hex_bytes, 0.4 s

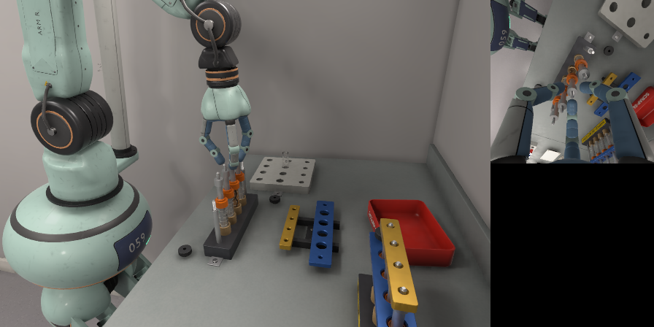R -48 251 581, 0 100 1, 96 0 -29, 27, tips 0 -22 146, 19 11 146, -19 10 146. Base. Camera 406, -3 41 91, 100 7 0

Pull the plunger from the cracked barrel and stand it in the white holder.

7FD7FC856800800800CEA800800800800800800800800800800800800
